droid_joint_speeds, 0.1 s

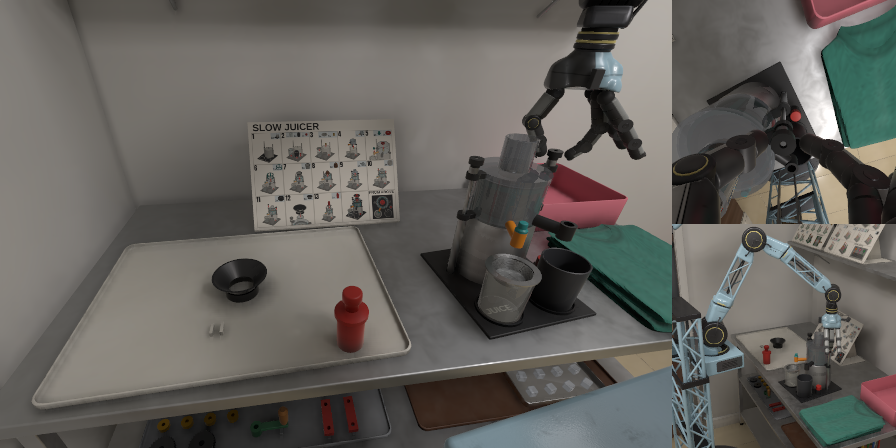R joints 13 22 -18 108 9 51 85, 596 -283 293, 0 0 -100, -51 -86 0, 33, tips 0 -29 176, 30 124 157, 0 27 177, -30 123 158. Torso joints 581. Camera 83 333 500, 83 -24 -51, -28 -96 1

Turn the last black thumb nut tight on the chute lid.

[0.26, -0.01, 0.33, -0.01, -0.17, -0.01, -1.53, 0.78, 0.000, 0.000, 0.000, 0.000, 0.000, 0.000, 0.000, 0.000, 0.000, 0.000, 0.000, 0.000, 0.000]
